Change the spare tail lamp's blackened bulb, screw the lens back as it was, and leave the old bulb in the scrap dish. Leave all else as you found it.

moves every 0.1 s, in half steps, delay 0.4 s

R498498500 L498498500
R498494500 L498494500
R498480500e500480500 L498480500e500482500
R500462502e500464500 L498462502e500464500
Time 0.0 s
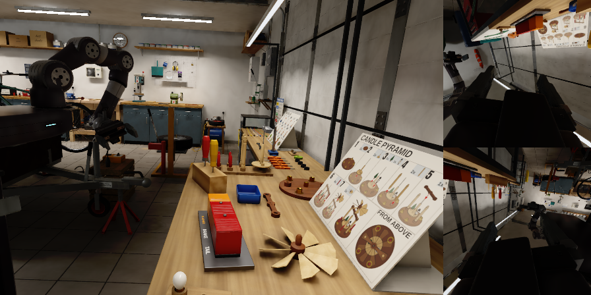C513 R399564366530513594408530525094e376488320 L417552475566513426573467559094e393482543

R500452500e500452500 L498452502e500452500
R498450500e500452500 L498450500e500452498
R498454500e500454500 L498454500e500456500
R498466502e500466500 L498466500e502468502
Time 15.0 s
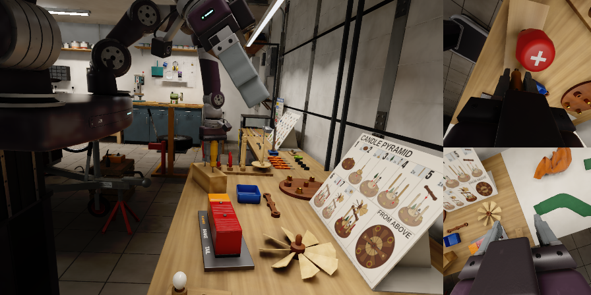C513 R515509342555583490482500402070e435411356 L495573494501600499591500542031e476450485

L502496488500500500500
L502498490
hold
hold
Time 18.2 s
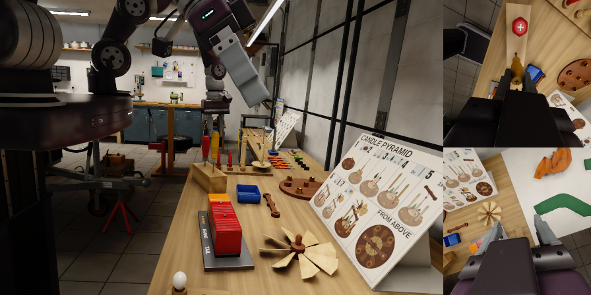C513 R515509342555583490482500402070e435411356 L498545489505600503598494519028e463427473

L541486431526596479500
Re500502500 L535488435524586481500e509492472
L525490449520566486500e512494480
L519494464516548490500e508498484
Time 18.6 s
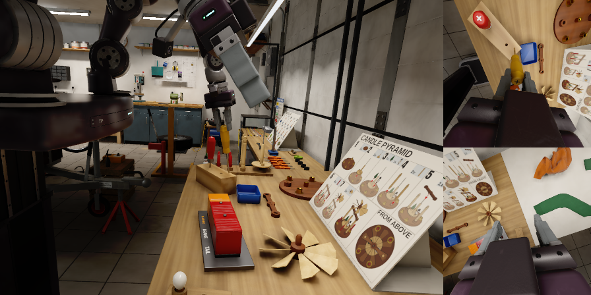C513 R515509342555583490482500402070e435411356 L507540475524597507584483449027e460423463

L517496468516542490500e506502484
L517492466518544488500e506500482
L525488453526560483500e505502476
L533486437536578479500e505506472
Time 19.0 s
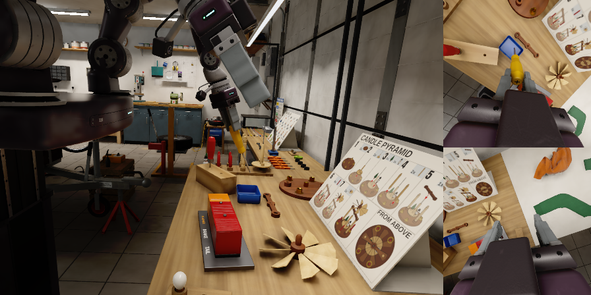C513 R515509342555583490482500402070e435411357 L513538465536593504549485414027e460422459

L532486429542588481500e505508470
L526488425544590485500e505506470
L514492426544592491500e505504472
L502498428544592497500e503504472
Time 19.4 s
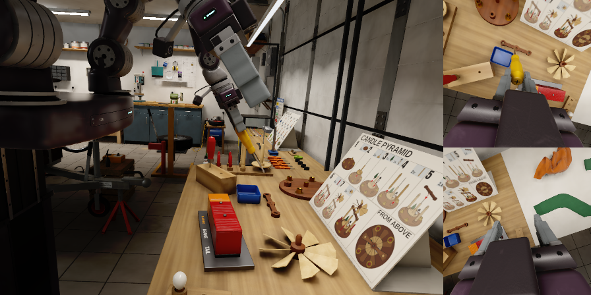C513 R515509342555583490482500402070e435411356 L519536455549587501502500400027e461423454

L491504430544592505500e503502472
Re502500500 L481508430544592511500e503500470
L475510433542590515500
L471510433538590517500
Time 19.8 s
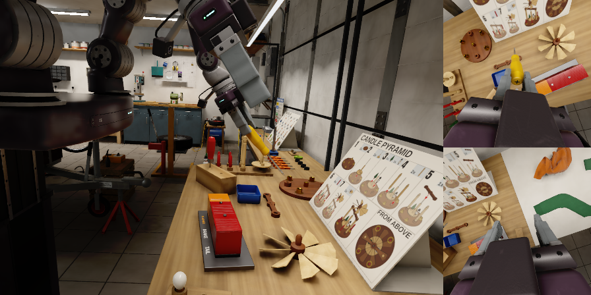C513 R515509342555583490482500402070e435411357 L523535439553584493441531425027e462424448

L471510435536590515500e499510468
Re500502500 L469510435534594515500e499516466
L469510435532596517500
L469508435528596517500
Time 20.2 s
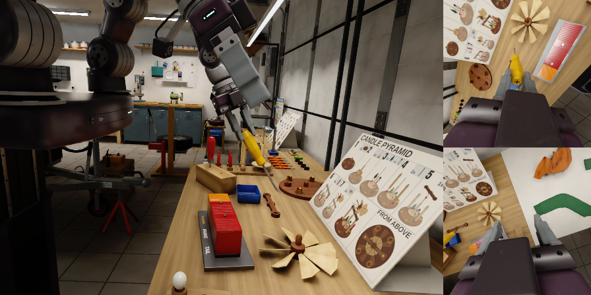C513 R515509342555583490482500402070e435411356 L518537425538592489408537489027e463424441

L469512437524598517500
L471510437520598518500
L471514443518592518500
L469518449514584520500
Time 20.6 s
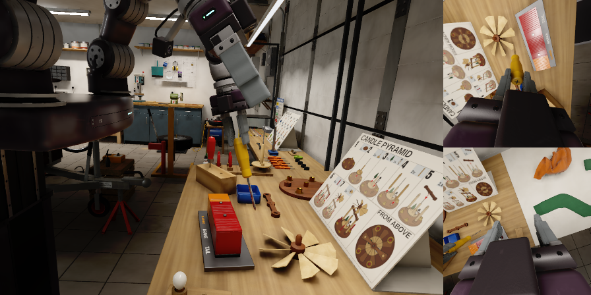C513 R515509342555583490482500402070e435411357 L512540412519598492422520559027e464427433

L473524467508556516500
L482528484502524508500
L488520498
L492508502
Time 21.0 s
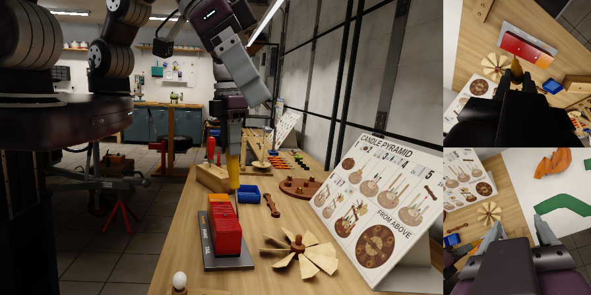C513 R515509342555583490482500402070e435411357 L507543399504600499476502597027e466433424

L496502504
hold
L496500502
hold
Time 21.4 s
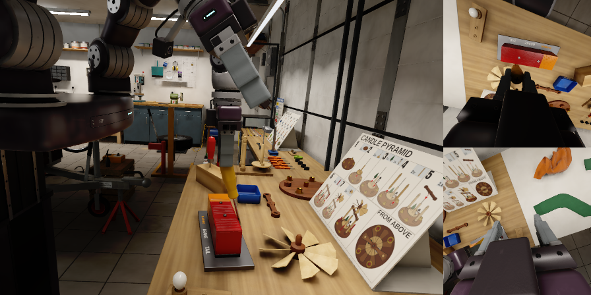C513 R515509342555583490482500402070e435411357 L505547397501600500487500599027e467435421

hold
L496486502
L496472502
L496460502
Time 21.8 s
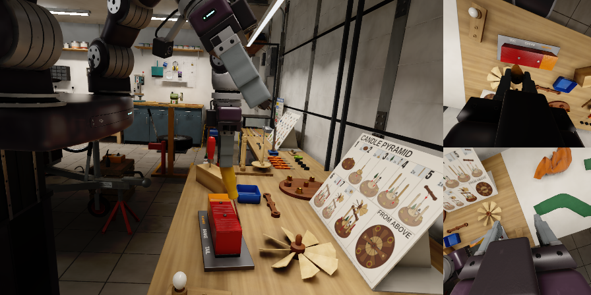C513 R515509342555583490482500402070e435411357 L505548397501600500487500599027e468436421

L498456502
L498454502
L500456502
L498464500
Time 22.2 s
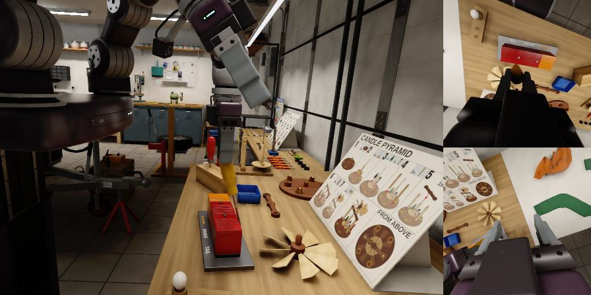C513 R515509342555583490482500402070e435411357 L504543397500600500487500599027e466433423

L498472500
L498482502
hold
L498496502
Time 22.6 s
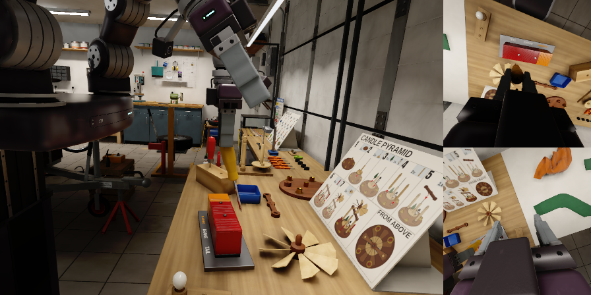C513 R515509342555583490482500402070e435411357 L504534397500600500486500599027e462429425

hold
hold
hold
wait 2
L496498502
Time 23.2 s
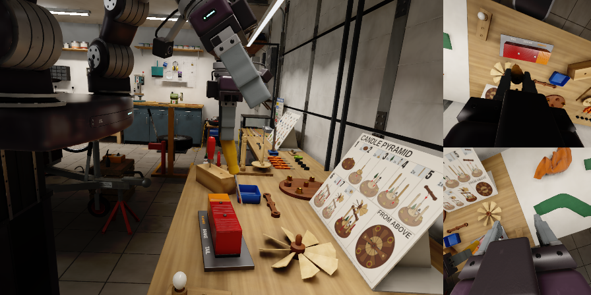C513 R515509342555583490482500402070e435411357 L504532397500600500486500599027e462428426

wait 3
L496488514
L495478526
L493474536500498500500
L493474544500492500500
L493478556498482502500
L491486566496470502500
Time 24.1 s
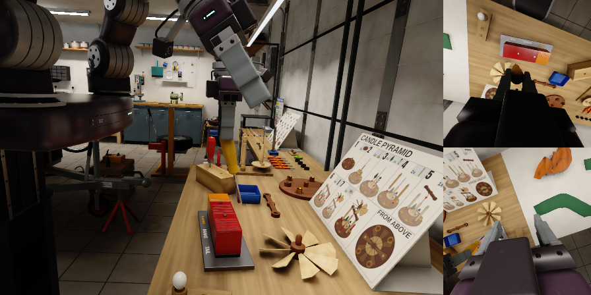C513 R515509342555583490482500402070e435411357 L504531399500600500486500599027e460426428

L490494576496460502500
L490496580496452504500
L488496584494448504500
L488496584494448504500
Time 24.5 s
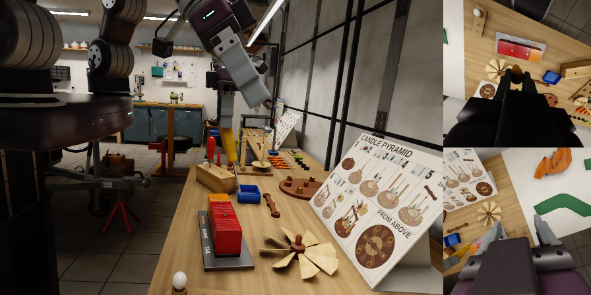C513 R515509342555583490482500402070e435411357 L503527407500600499480501598027e458423433

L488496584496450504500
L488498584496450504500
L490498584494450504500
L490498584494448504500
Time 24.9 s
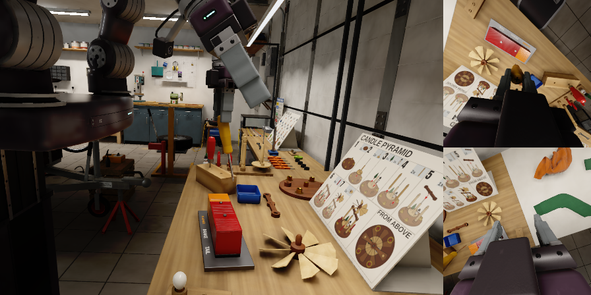C513 R515509342555583490482500402070e435411357 L502526426498600493445505583027e455419445

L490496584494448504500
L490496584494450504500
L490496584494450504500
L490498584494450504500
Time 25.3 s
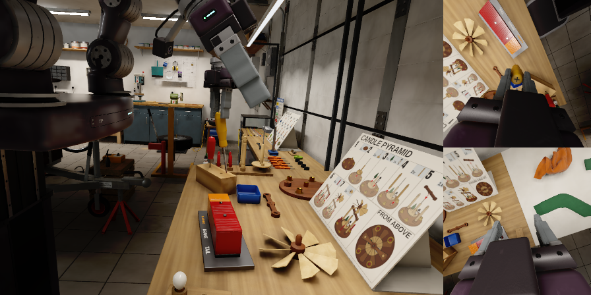C513 R515509342555583490482500402070e435411357 L500525443499599488418506557027e453417454

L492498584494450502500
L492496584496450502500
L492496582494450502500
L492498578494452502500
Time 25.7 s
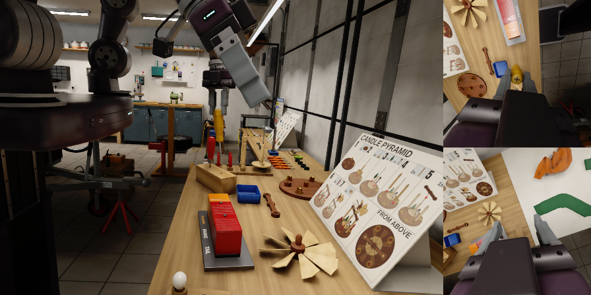C513 R515509342555583490482500402070e435411357 L498525461501598482403505523027e452417462

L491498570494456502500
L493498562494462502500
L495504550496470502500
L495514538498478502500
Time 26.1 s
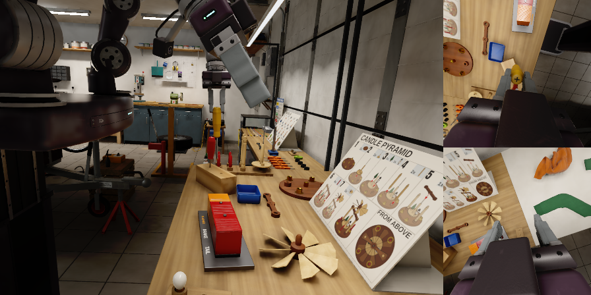C513 R515509342555583490482500402070e435411357 L497525478507597478401504486027e451418471

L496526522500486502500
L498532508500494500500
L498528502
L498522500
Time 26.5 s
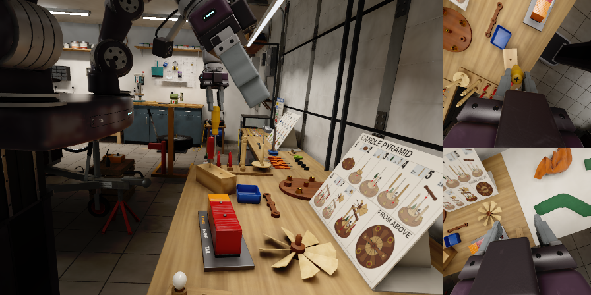C513 R515509343555583490482500402070e435411357 L496525490511597476408501461027e451420477

L498512498
L498504498
hold
hold
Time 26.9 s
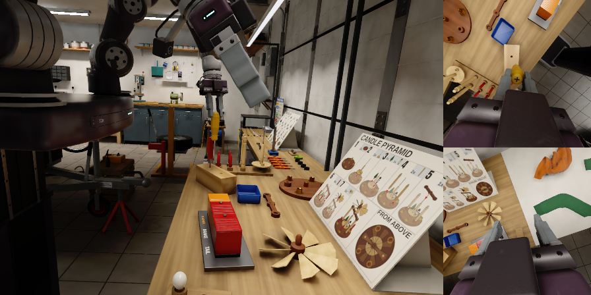C513 R515509342555583490482500402070e435411357 L496532493511597477409500457027e454423480

L498498498
hold
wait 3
L498498498
L498498496
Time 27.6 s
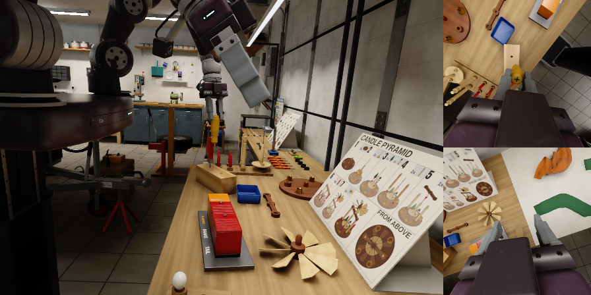C513 R515509342555583490482500402070e435411357 L496533492512597477409501458027e455424480

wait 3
L508500496500494500500
L518502492500490500500
L524502489500488500500
L524502489498486498500
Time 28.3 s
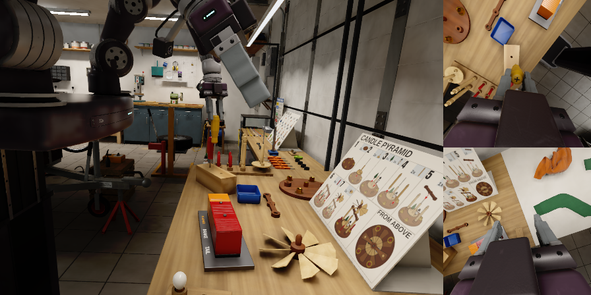C513 R515509342555583490482500402070e435411357 L496533492512597477409501458027e455423480

L520504490498488498500
L516506492500490500500
L510508496500494500500
L504510498
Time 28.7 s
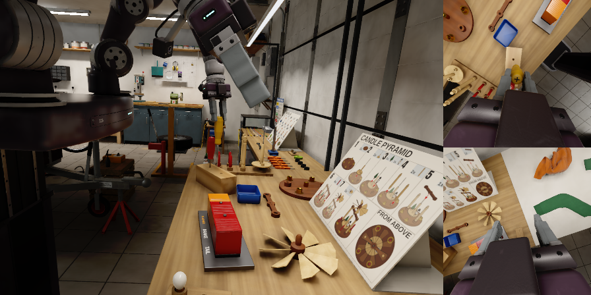C513 R515509342555583490482500402070e435411357 L501534490513596477413500450027e457425479

L500512498
L498510498
L498506500
hold
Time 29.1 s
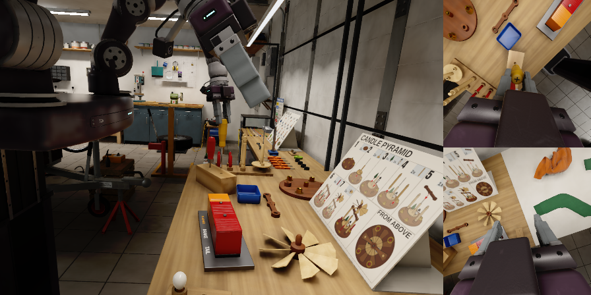C513 R515509342555583490482500402070e435411357 L504536489514596478416500446027e459426479

hold
L496498498
hold
hold
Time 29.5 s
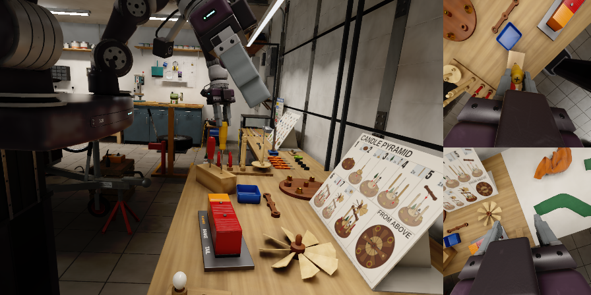C513 R515509342555583490482500402070e435411357 L504539489514596478416500446027e460427480

hold
L498500502
L496504502
L496508502
L496510500
L498512498
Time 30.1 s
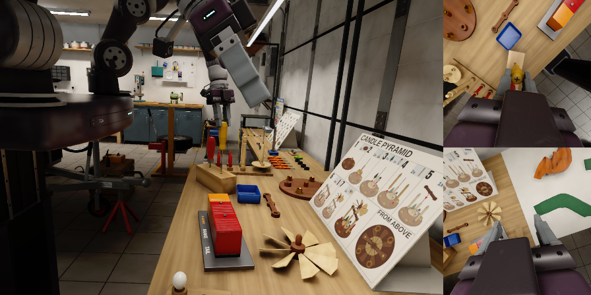C513 R515509342555583490482500402070e435411357 L504539489515596478416500446027e460427480

L498514498
L498514498
L496512500
L496506500
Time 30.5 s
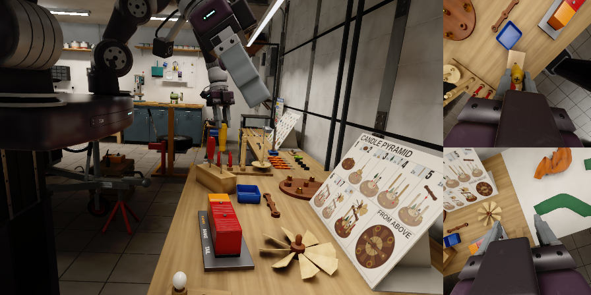C513 R515509342555583490482500402070e435411357 L504541490515596478416500446027e461428481

hold
L498498498
hold
hold
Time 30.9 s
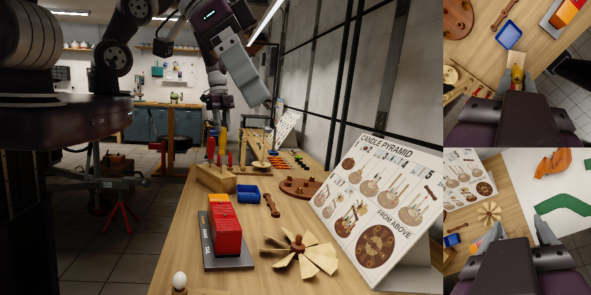C513 R515509342555583490482500402070e435411357 L504544490515596478416500446027e463431482

L498504500
L498514500
L498520500
L496522498
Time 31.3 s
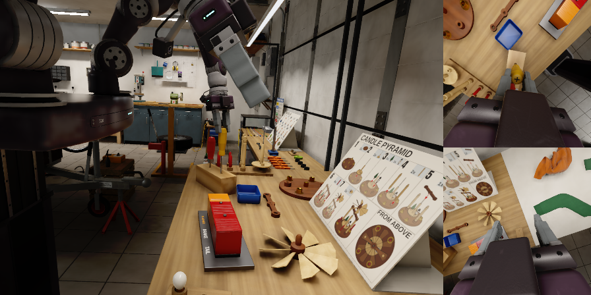C513 R515509342555583490482500402070e435411357 L504544489515596478416500446027e463431482

L496522498
L498522498
Re500502500 L498522500e516512510
L496520500
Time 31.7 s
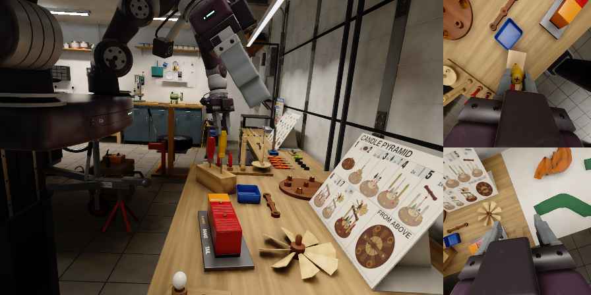C513 R515509342555583490482500402070e435411357 L504548490515596477416500446027e465434483

L496514500
L498510498
L498504498
hold
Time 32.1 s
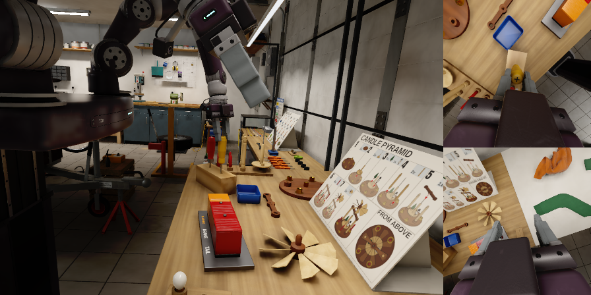C513 R515509342555583490482500402070e435411357 L504553489515596478416500446027e467436485

hold
L498498498500500500519
hold
hold
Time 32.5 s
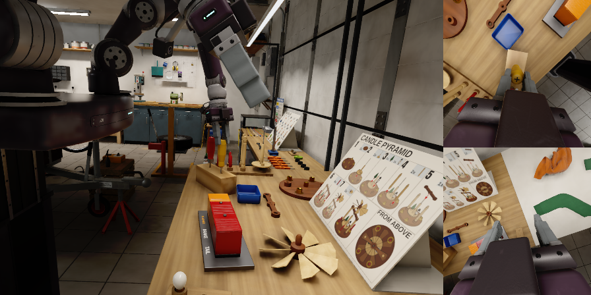C513 R515509342555583490482500402070e435411357 L504555489515596478416500446027e469438485

hold
L496500500506500504500
L496502498516498510500
L498502498522498516500
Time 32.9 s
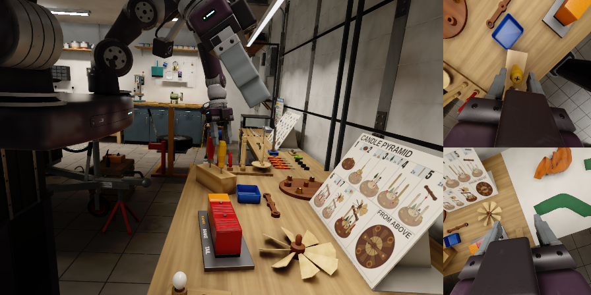C513 R515509342555583490482500402070e435411357 L504555489515596477416500446046e469438485

L498502496524500517500
L498510498520500514496
L500526498516500510500
L498540500510500506500
